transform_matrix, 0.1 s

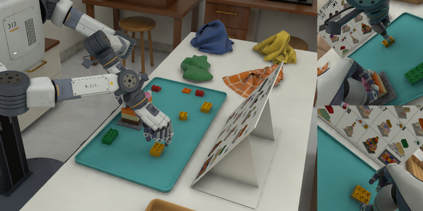R 699 -99 52, 0 0 -100, 100 -1 0, 30, tips 15 16 124, 15 78 125, 6 43 74, -10 40 66, -21 39 59. L 527 10 94, 0 0 -100, -100 -1 0, 4, tips 16 -32 124, 16 -58 126, 7 -45 62, -10 -43 56, -22 -42 51. Camera 1073 -1005 800, -32 78 -53, 92 39 2
right matrix: 0.008 1.000 0.001 0.699 1.000 -0.008 -0.003 -0.099 -0.003 0.001 -1.000 0.052; gripper: 0.030; thumb: 0.015 0.016 0.124; index: 0.015 0.078 0.125; middle: 0.006 0.043 0.074; ring: -0.010 0.040 0.066; little: -0.021 0.039 0.059
left matrix: 0.010 -1.000 0.000 0.527 -1.000 -0.010 -0.001 0.010 0.001 0.000 -1.000 0.094; gripper: 0.004; thumb: 0.016 -0.032 0.124; index: 0.016 -0.058 0.126; middle: 0.007 -0.045 0.062; ring: -0.010 -0.043 0.056; little: -0.022 -0.042 0.051

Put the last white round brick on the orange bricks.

right middle: 0.006 0.044 0.074; little: -0.022 0.039 0.059
left matrix: 0.010 -1.000 0.000 0.527 -1.000 -0.010 -0.002 0.009 0.002 0.000 -1.000 0.093; gripper: 0.000; thumb: 0.017 -0.043 0.121; index: 0.018 -0.047 0.121
